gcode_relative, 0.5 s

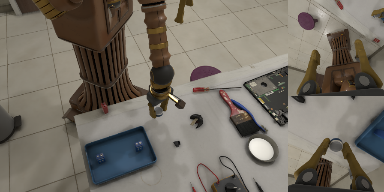R 458 -296 68, 0 0 -100, -46 -89 0, 35. L 430 -22 323, 0 0 -100, 0 -100 0, 100. Camera 595 -742 792, -24 54 -81, 91 42 1

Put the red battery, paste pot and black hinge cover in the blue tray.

T1 G91 G1 X-13.2 Y-31.4 Z0.2 A-0.1 B0.2 C-3.1 S27.8
